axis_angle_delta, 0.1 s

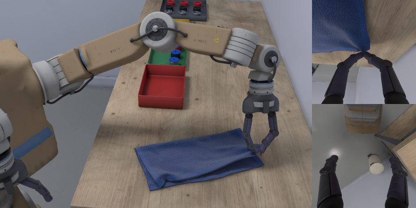R 283 22 968, 0 0 -100, 0 100 0, 126, tips 0 -74 146, 0 74 147. L 480 598 966, 31 -20 -93, 54 84 0, 0, tips 0 7 147, 0 -8 148. Camera 851 -51 1603, -63 51 -58, 63 78 0

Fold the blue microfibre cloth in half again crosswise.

right position: 0.0 0.0 0.0; rotation: 0.75 -0.65 -0.12 0.1
left position: 0.0 -0.1 -0.2; rotation: 0.92 -0.33 0.21 4.8; thumb: 0.0 -3.3 -2.3; index: 0.0 4.7 -3.8
